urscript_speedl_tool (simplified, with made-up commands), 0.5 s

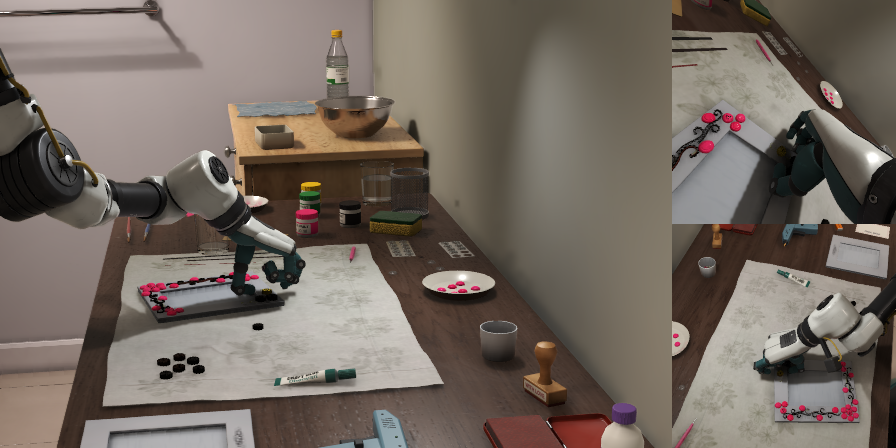R -114 557 1635, 0 100 0, 90 0 43, 26, tips 16 19 107, 17 75 107, 7 44 74, -10 40 66, -21 39 59. Camera 1249, 0 26 96, 100 2 0

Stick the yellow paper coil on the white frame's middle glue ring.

speedl(in_tool([0.000, 0.000, -0.036, 0.00, 0.00, 0.00]), a=5)
rq_move(185)
set_thumb([0.000, 0.000, 0.000])
set_index([0.000, 0.000, 0.000])
set_middle([0.000, 0.000, 0.000])
set_ring([0.000, 0.000, 0.000])
set_little([0.000, 0.000, 0.000])
